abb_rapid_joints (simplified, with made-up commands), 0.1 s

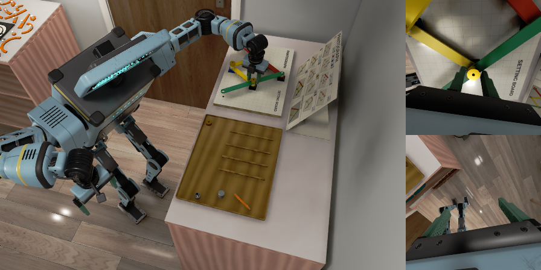R joints 19 124 31 118 126 -86 40, 394 -338 236, 0 0 -100, 0 -100 0, 110. L joints 50 89 -13 101 -90 95 108, 414 557 73, 1 0 -100, 99 12 1, 35. Torso joints 343. Base. Camera 994 -493 1239, -39 45 -80, 78 62 -4
T_ROB_R: MoveAbsJ [19.1,124.4,30.5,118.2,126.4,-86.3,40.2], v10, fine, tool0;
T_ROB_R: g_MoveTo 110.0;
T_ROB_L: MoveAbsJ [50.3,88.9,-13.5,100.5,-90.1,95.1,107.9], v10, fine, tool0;
T_ROB_L: g_MoveTo 35.1;
Set_torso [343.5];
Set_base [0.0,0.0,0.0];

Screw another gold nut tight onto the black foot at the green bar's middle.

T_ROB_L: MoveAbsJ [50.3,88.6,-13.2,100.3,-90.2,95.5,129.1], v20, fine, tool0;
T_ROB_L: g_MoveTo 24.1;
Set_base [0.1,0.0,0.0];
